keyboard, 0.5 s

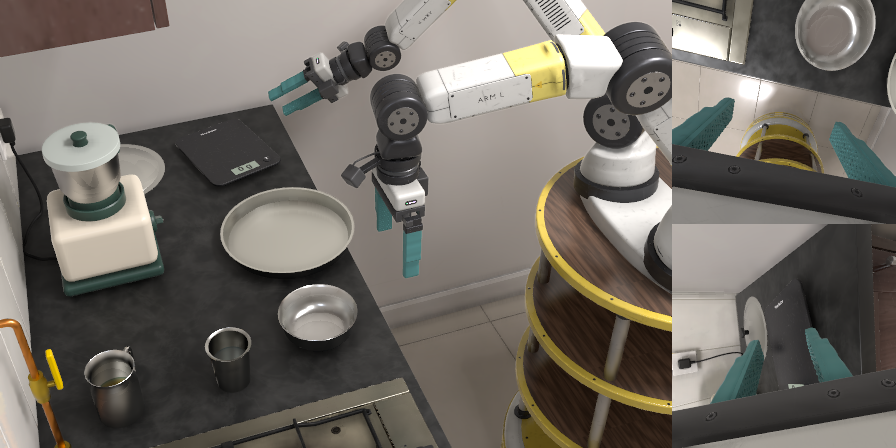R -160 1059 1730, -88 48 -1, 45 84 30, 50. L 66 942 1088, 0 100 0, -30 0 95, 110. Camera 1160, -2 63 77, 100 3 0

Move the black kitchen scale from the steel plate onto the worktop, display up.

esc
